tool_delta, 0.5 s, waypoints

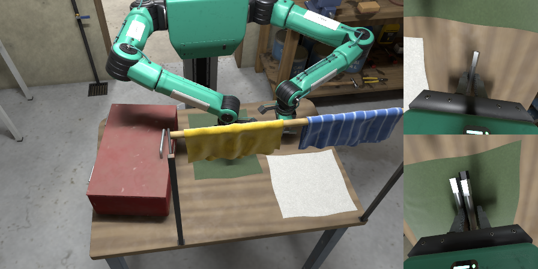R 85 1056 824, -1 100 3, 14 3 -99, 30. L 307 1076 913, 0 100 0, -2 0 100, 16. Base. Camera 1091, 0 77 64, 100 0 0

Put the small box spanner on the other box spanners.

R499499479500500500500 L500500498501499500494 B500500500
